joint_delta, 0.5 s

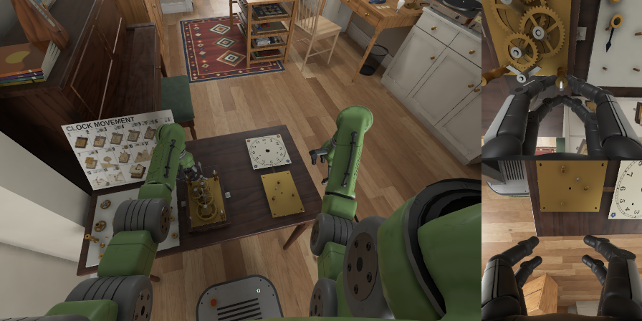R joints 30 -15 65 64 63 -152 33, 432 -399 208, 0 0 -100, 100 0 0, 69, tips 18 -43 147, 18 42 147, -18 42 147, -18 -42 146. L joints -10 19 41 25 32 -103 -47, 598 110 89, 0 0 -100, -1 100 0, 8, tips 19 11 146, 18 -13 146, -18 -4 146, -18 7 146. Torso joints 803. Base. Camera 104 -17 858, 55 -12 -82, -21 -98 0

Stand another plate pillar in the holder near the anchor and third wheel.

R500500500500500500500501t500500500i500500500m500500500r500500500 L501500500500500499499505t500503500i500497500m500496500r500504500 B500500500
